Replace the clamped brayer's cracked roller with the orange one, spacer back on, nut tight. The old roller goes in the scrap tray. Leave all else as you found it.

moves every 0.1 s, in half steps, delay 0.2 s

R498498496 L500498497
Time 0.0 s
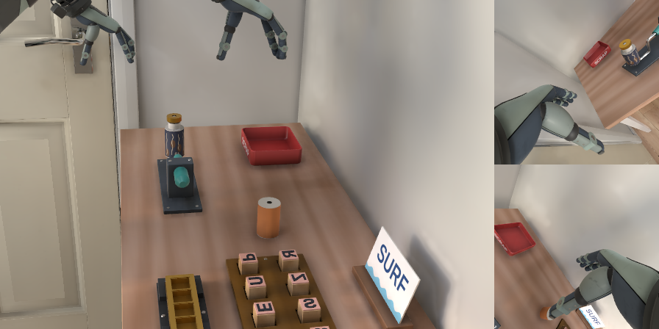C525 R503580521499600500594501533081t513490603i518589604m503590605r489590602e457513451 L429605590500600500405500468081t513510603i518411604m503411605r489410602e407501552

hold
Ri501500500r500491501
Rm501500500r500464495 L497498497
Ri502500500m502500500r502447473
Rr502457456
Rr502481464
Rr501496482
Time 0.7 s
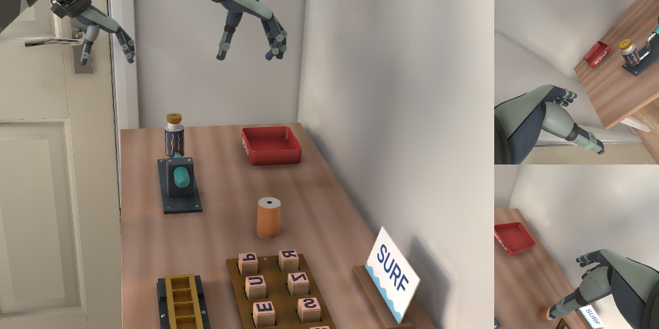C525 R503580521499600500594501533081t513490603i519589604m504590605r489553596e457513451 L429605590500600500405500468081t513510603i518411604m503411605r489410602e407501552

Rr500499494
Rr500500495
hold
Rr500501498 Li501500500r500509501
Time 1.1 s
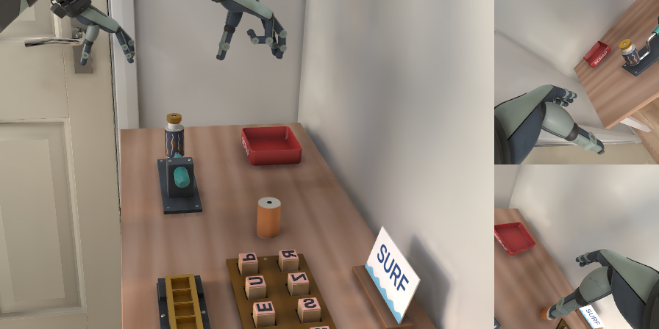C525 R503580521499600500594501533081t513489603i520589604m505590605r492533559e457512451 L429605590500600500405500468081t513510603i518411604m503411605r489410602e407501552

Lm501500500r500536496
Li502500500m502500500r502553473
Lr502543457
Lr502520463
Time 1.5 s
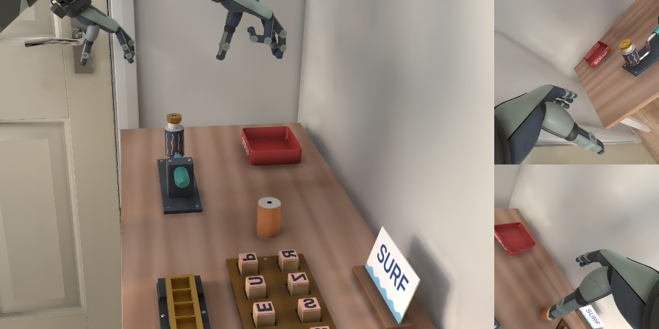C525 R503580521499600500594501533081t513489603i520589604m505590605r491534556e457512451 L429605590500600500405500468081t513510603i518411604m504411605r489424603e407501552

Lr501504481
hold
Lr500500496
R500504497 L500504497r500499496
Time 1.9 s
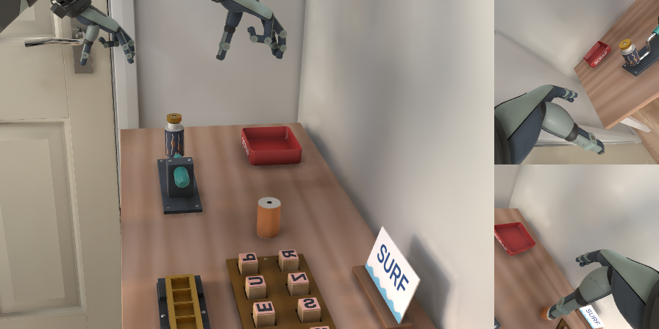C525 R503580521499600500594501533081t513489603i520589604m505590605r491534556e457513451 L429605590500600500405500468081t513511603i520411604m505411605r492467559e407501552

R500518497e500522503 L500516497e502520501
R497534497e500540503 L498534499e502538501
R497548497e500550503 L497546497e503548503
R500552497e503550503 L497552497e504550508
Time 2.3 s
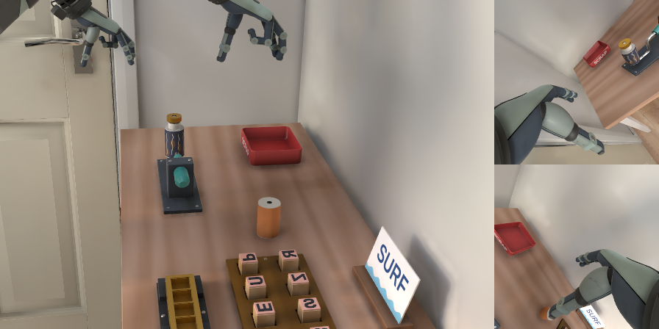C525 R503583521499600500594501533081t513489603i520589604m505590605r491534556e458517451 L429608590500600500405500468081t513511603i520411604m505411605r492466555e407505553

R500546497e502546504 L500546497e503548505
R498538496e500542503 L500538497e503542500
R497536495e499542502 L498534496e501540498
R498528496e496540502 L497526497e499536492
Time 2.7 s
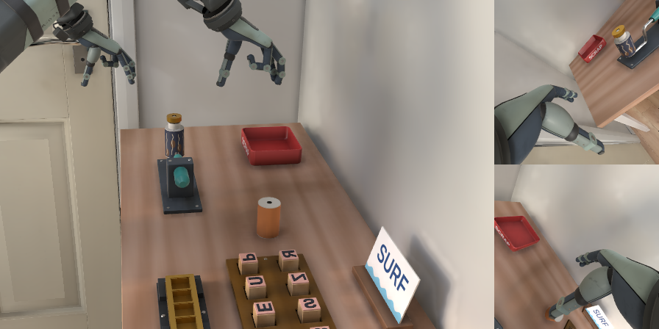C525 R503593522499600500594501533081t513489603i520589604m505590605r491534556e458526451 L429619591500600500405500468081t513511603i520411604m505411605r492466555e408515554

Re497524503
hold
R497496497 L500498497
hold
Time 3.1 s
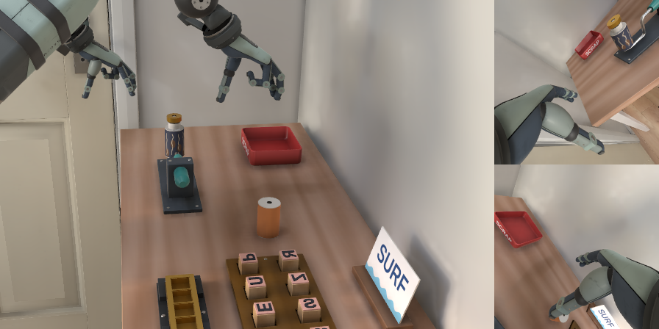C525 R503598521499600500594501533081t513489603i520589604m505590605r491534556e457531451 L429623591500600500405500468081t513511603i520411604m505411605r492466555e407519552

hold
R499504470500498500500t500502501i500496501m500498500 L516496474500510500500t500498501i500504501m500502500
R496508439500496500500t500505501i500492501m500495500 L535492448500520500500t500495501i500508501m500505500
R497510409500494500500t500508501i500490501m500492500 L552488424500528500500t500492501i500510501m500508500
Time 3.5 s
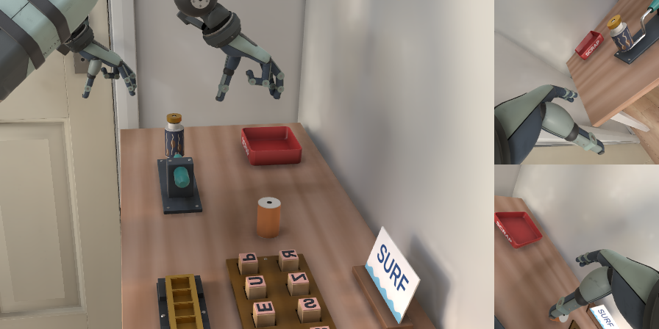C525 R503598521499600500594501533081t513489603i520589604m505590605r491534556e458530449 L429624590500600500405500468081t513511603i520411604m505411605r492466555e408519551

R495514392500492500500t500510501i500490500m500490500 L563486412501534498500t500490501i500510500m500510500
R495516387500492500500t500510500i500490500m500489500 L566486407501538498500t500490500i500510500m500511500
R494516388500492500500t500511500i500490500m500489500 L566486407500538500500t500489500i500511500m500511500
R492514390500492500500t500510500i500496500m500493500 L565488409500536500500t500489500i500504500m500511500
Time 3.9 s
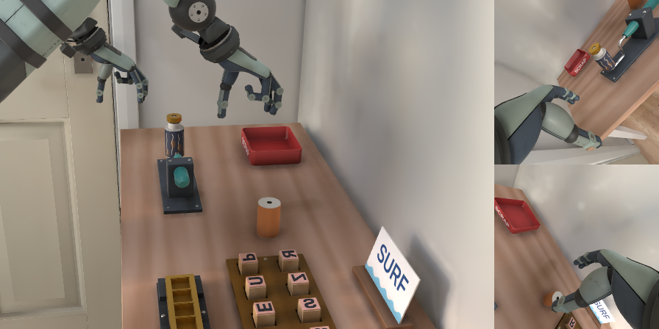C525 R502601502500600500593500538066t513499605i520576605m505580605r491534556e463525429 L441621574500600500400501490066t513501605i520424605m505420605r492466555e413517541

R491514391500492500500t500504500i500497500m500495500e511510390 L564488410500536500500t500495500i500504500m500505500e532504436
R492514390500492500500i500499500m500499500 L565486409500536500500t500496500m500504500e532508436
R494516391499492502500t500510499i500494499m500494499r500500499 L568486408498536499500t500497500e526508441
R494514397499492502500t499500500i500499500m500499500r501500500 L567488410498538499500t501483497i499508499m500509498r500500499e519508448
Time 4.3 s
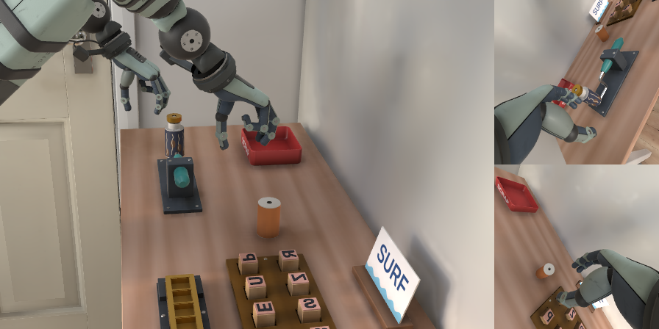C525 R501604481500600500590500543049t513509605i520570606m505571605r491534556e465525410 L453619557500600501401500515047t513490605i520431606m505431605r492466555e418517530

R493512408500494500500t500504500i500498500m500497500r501500500 L564488410500538500500t500499500i500501500m500501500r500500501e505502468
R495508431500496500500t500497500i500502500m500501500r500500501 L565486411500536500500r500500501e495494488
R496506455r499500500 L564486413498536499500e497498503
R497504479499498502500 L562488419498534499500e506506502
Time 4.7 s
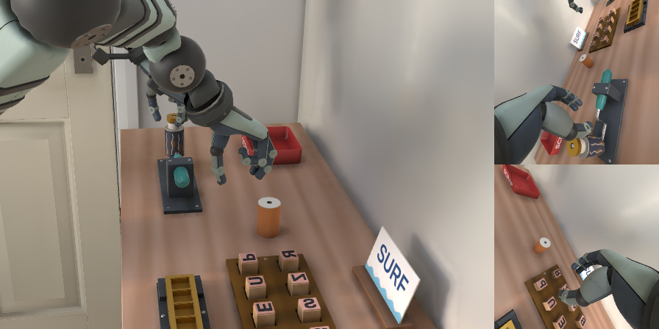C525 R500607457500600501588499548042t513512605i520567605m505568605r492534555e462532383 L470616534499600501411499545034t513483604i519436605m505436605r492466555e421517519

L555490427498530499500e513510503
L541492443498524499500e511510509
R497498500 L526494462501516498500e511508509
L511496480501508498500e507506504
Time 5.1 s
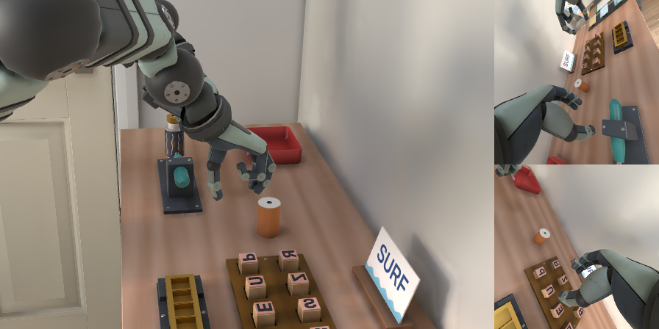C525 R500608453499600500587500549045t513511604i520568605m505568605r491534555e461534380 L483614517500600500424500565042t513488605i520434606m505434605r492466556e423518519

Le506504502
hold
hold
hold
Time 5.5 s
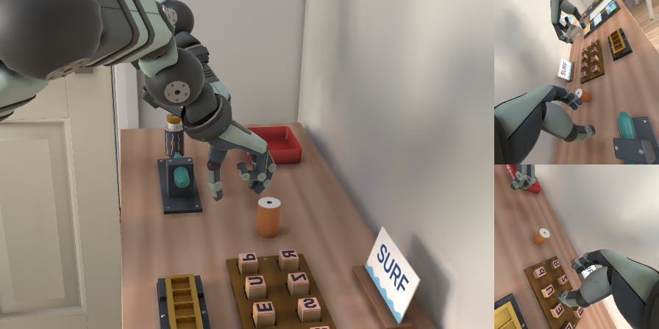C525 R500608452499600500587500549045t513510604i520568605m505568605r491534555e461534379 L486614513500600501428500569042t513488605i520434606m505434605r492466556e423519519

hold
hold
R496496502 L496498502
hold
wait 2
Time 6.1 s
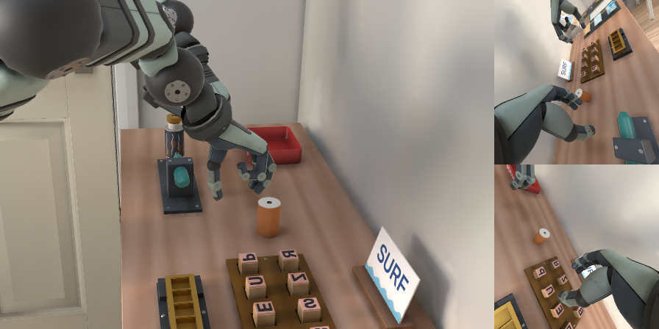C525 R500608453499600500587500549045t513510604i520568605m505568605r491534555e461534380 L486614513500600501427500569042t513488605i520434606m505434605r492466556e423519519

B501502505
B503508519
B506517537
R498498509498500499500 L497500510 B508524552
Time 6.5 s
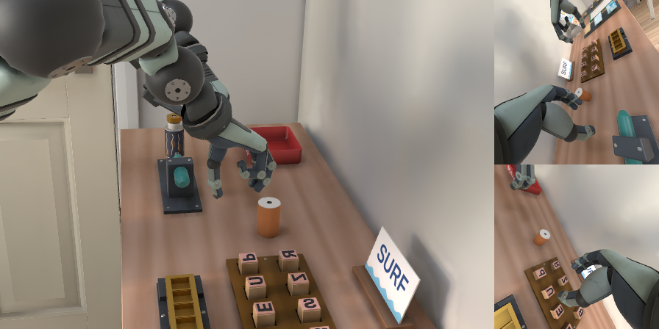C525 R500608456499600501586500551045t513510604i520568605m505568605r491534555e463534383 L485613516500600501426500567042t513488605i520434606m505434605r492466556e422519522

B509528559
R495498506 B509527558
B508522548
B505514531
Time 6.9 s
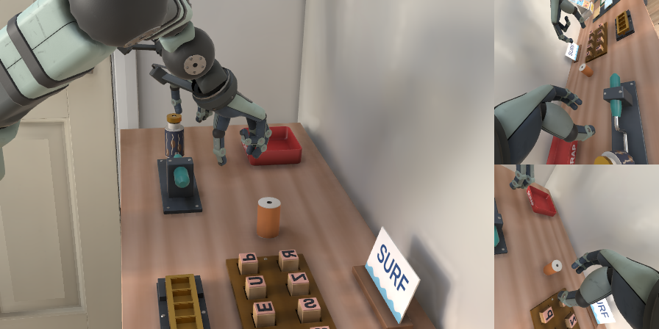C525 R499608485500600500578500563045t513510604i520568605m505568605r491534555e471533403 L475614543500600500417500556042t513488605i520434606m505434605r492466556e414519536

hold
hold
hold
hold
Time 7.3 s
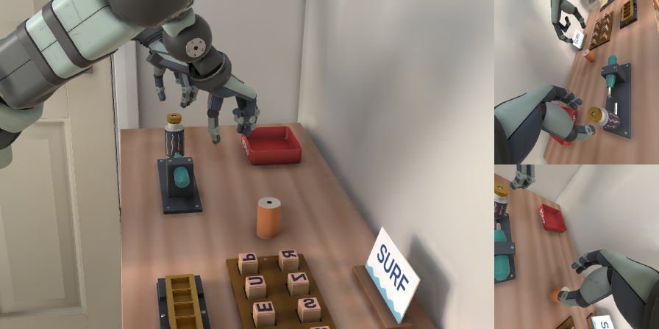C525 R496608499500600500573500569045t513510604i520568605m505568605r491534555e476534419 L468613555500600500413500549042t513488605i520434606m505434605r492466556e406518545

hold
hold
hold
hold
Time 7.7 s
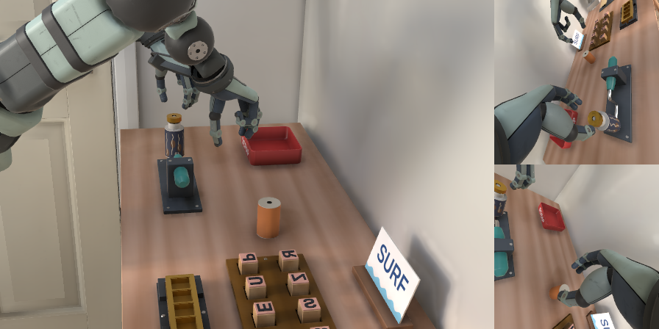C525 R497608499500600500573500568045t513510604i520568605m505568605r491534555e476534419 L468614555500600500413500549042t513488605i520434606m505434605r492466556e406519545

hold
hold
L496506499500508500500
L493514499500514500500
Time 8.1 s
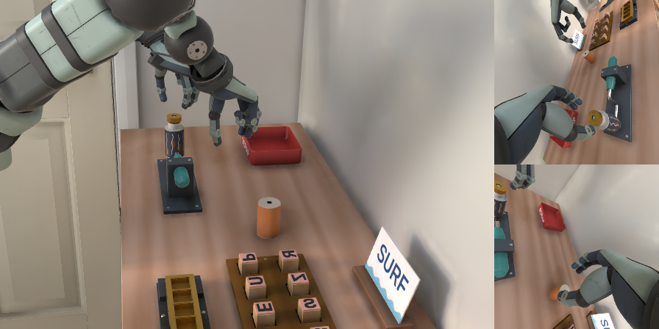C525 R497608499500600500573500568045t513510604i520568605m505568605r491534555e476534419 L468613554500600501413500549042t513488605i520434606m505434605r492466556e406518545

L493520499498518499500
L494524498497520500500t500498500i500502500m500502500
L494528498499514502500t500495500
L496528499500506500500t501485498i500507499m500507499r500500498
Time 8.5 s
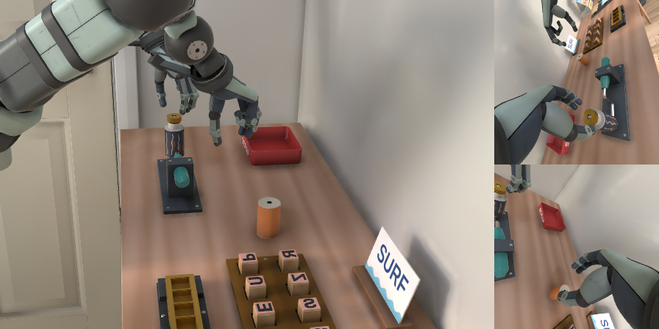C525 R497608499500600500573500568045t513510604i520568605m505568605r491534555e476534419 L467618554500600500420500560041t513488605i520434606m505434605r492466556e409522549

L496518499t500498500i500503500m500502500r500500499
L496504499500502500500t500498500i500505500m500504500
L497500500t499503500i500504500m500504500r500500501
L497500500500502500500i500505500m500505500
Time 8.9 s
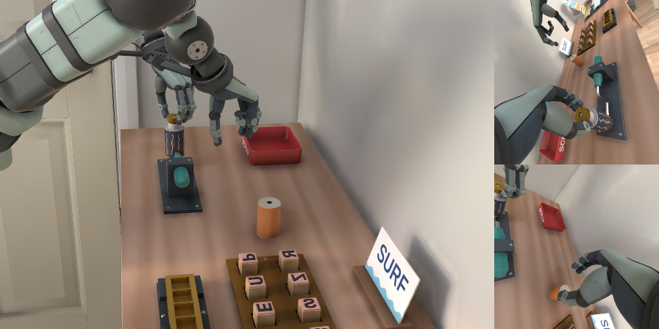C525 R497608499500600500573500568045t513510604i520568605m505568605r491534555e476534419 L467622554500600500422500563030t513481604i520439605m505438605r492466555e411524551

Li500505500m501500500
L497498500t500497500i500501500m500501500
Lt502483496i499507498m500508497r500500498
Lt503470489i498514495m499515494
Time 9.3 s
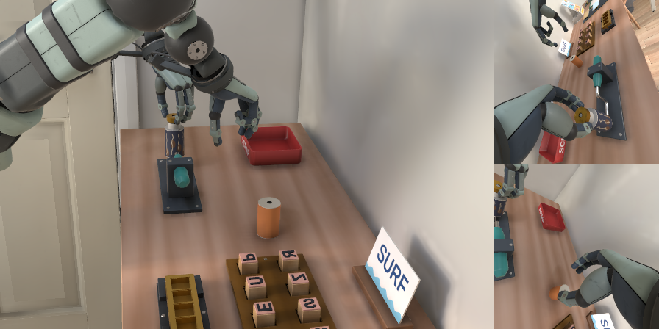C525 R497608499500600500573500568045t513510604i520568605m505568605r491534555e476534419 L467622554500600500423500564027t512482604i520443606m506440605r492466556e411524551

Lt504468487i498517494m499516493r500500497
Lt503471487i498516494
L499498502501498498500t503469487i498518494m499518493r500500498
L497498500501488498500t504468486r500500498
L497498500500474500500t504468485i497518493r500500498
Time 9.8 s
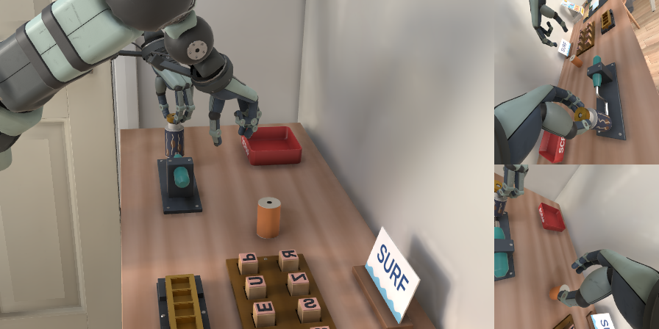C525 R497608499500600500573500568045t513510604i520568605m505568605r491534555e476534419 L467622554500600500423500564021t513477604i520444605m505442605r492466553e411524551

L497498500500470500500t503470486i497517494m500517493r500500498
L497498500500472500500t504473489i497514495m501515494r500500498
L499498502500472500500t506470487i498516494m500517493r500499498e490490490
L499498502500470500500t508466484i497517493m500519491r500499498e485486496
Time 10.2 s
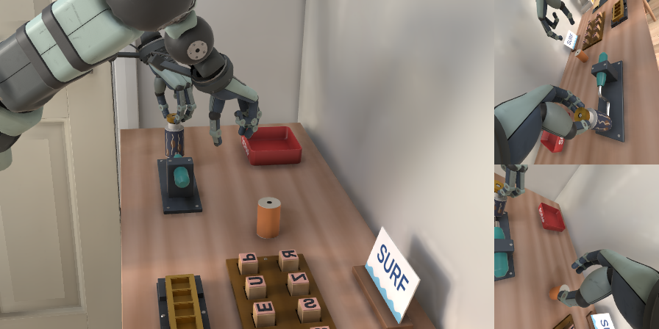C525 R497608499500600500573500568045t513510604i520568605m505568605r491534555e476534419 L467622554500600500413500549021t510477604i520445605m504442605r492466550e409522547

L497498500501464498500t510465483i497518493m499520491
L499498502501452498500r500499499e489484478
L499498502500436500500e480480483
L497498503500426500500t511465482r500499499e480482486
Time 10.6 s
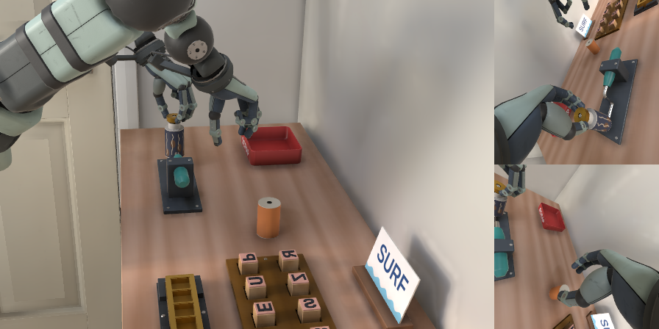C525 R497608499500600500573500568045t513510604i520568605m505568605r491534555e476534419 L467622553500600500405500530020t508477603i521446605m506442605r492465548e407519545

L497498503500448500500
L496498502t507471488i496515495m500516493e498498496
Lt505476491i497513495m501513494e497500503
L494498501500500500500m501513495
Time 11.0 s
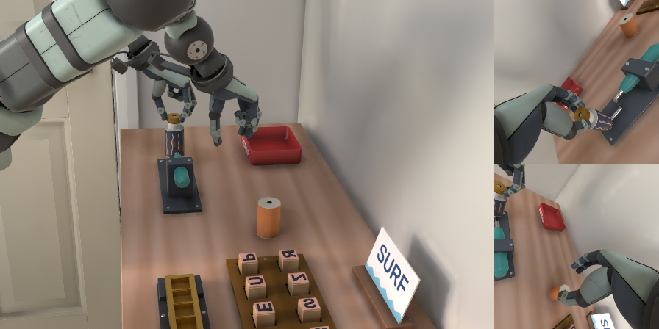C525 R497608499500600500573500568045t513510604i520568605m505568605r491534555e476534419 L467622554500600500401500486021t513477604i521445605m504443605r492464547e404516541

L496498499500496500500t503477491i498514495
L497500497500478500500t502474489i497516494m500514494e504500495
L497500497500456500500t502475490i497515495e504500495
L497500497500436500500t502473490i497516495e511506493
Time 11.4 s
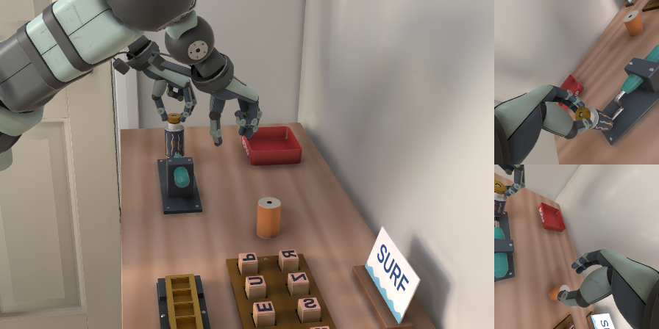C525 R497608499500600500573500568045t513510604i520568605m505568605r491534555e476534419 L467622554500600500402500482021t515477604i520444605m505443605r492464547e403516541

L497500497500422500500t503470487i498518494m499517493e521514494
L496500499500416500500t503467484i498520493m499518492e532524493
L496500499500414500500t502473489i498516495m499515494e540532492
L498498499500414500500t501490498i498505499m500505499e546538489
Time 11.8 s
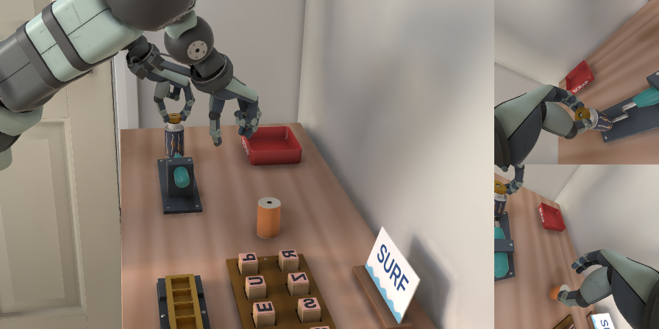C525 R497608499500600500573500568045t513510604i520568605m505568605r491534555e476534419 L468622554500600500422500438021t515477604i520444605m505442605r492464547e407518539

L498500499499416502500t501501500i499499500m501500500e549544491
L497500497500430500500i499499500m501499500e544544500
L496500499500446500500t501501500i499499500
L496500499500468500500i499499500m500500499
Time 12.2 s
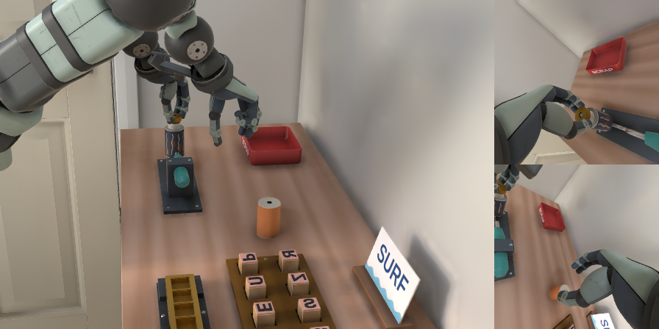C525 R497608499500600500573500568045t513510604i520568605m505568605r491534555e476534419 L468622554500600500472500404024t514479604i521442606m505441606r492464547e416526538

L496500499500490500500t500503500i499498500m500498500e509512502
L496500499500520500500t500507500i499494499m500494499r500501502
L497500500499546502500t499507500i499492499m500492499r500501504
L496498502500576500500t499505500i500493499r500501504
